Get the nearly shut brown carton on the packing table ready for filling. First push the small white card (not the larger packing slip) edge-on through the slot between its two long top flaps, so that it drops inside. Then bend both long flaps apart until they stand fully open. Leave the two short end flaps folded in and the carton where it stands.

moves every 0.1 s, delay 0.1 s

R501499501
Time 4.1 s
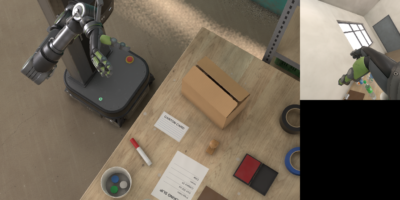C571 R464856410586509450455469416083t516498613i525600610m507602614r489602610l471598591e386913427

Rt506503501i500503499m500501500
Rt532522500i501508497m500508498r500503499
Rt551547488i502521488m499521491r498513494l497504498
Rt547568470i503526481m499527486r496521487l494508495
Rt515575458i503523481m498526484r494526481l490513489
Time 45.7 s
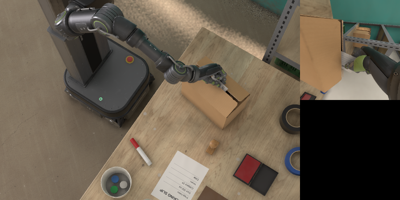C571 R552943423561565455559501581001t520544613i526563612m505560615r488546564l474544558e451892464

Rt499491500i500507501m500508499
Rt498490501m501506499
Rt497492501i500504501
Rt498495501i500500501m501501500
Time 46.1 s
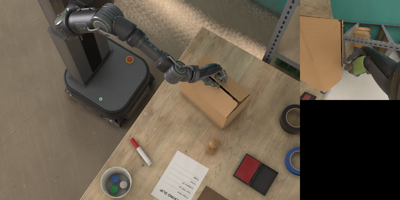C571 R552943423561565455559501581015t519537612i526569613m506567614r488546564l474544558e451892464

R500498501i500498500
R500496501i500497500
Rt499499500
hold
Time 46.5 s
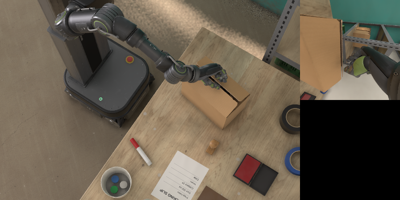C571 R552943423561565455559501581017t517534613i526567613m506567614r488546564l474544558e451892464

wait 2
Rt500496501i499505500m500497498
Rt499486502i497516500m499487488
Rt500474502i495526498m499481472
Rt500470500i493529496m500487464
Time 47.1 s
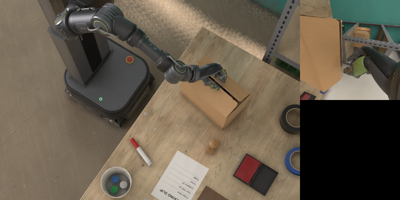C571 R552943423561565455559501581024t516526615i524574614m506559608r488546564l474544558e451892464

Rt500476498i494521495m501496470
Rt500486498m501501483
Ri498505498
Rm500500497
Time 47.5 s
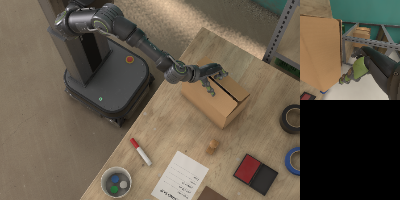C571 R552943423561565455559501581058t516499614i518597610m506550573r488546564l474544558e451892464

R498498502t500502500i499496501e497498497
R494496507499500499500t500508500i499491502
R489494512498501497500t500512500i499488503
R482492519496502495500i500488502
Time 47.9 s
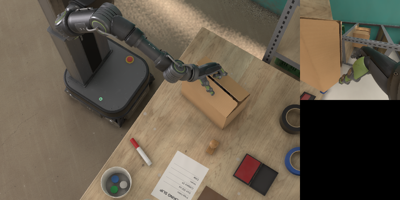C571 R551942424562564454559501581051t516503614i517591612m506550571r488546564l474544558e449891464

R477491525495503494500t500509499i500488501
R474493528495504493500t501509500i501490501
R473497528495503493500t500510500i501490500
R473502528495503494500t500509500i501491500
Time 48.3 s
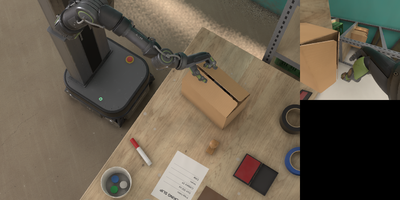C571 R542939434565555447563500578033t516514613i517577613m506550571r488546564l474544558e438881470

R474506528494503495500t500509500i501490500
R477508525495503495500t500510500i501492500
R480508521495502495500t500511500i500497500e484493508
R482508519496502495500t500511500i500497500e476495477
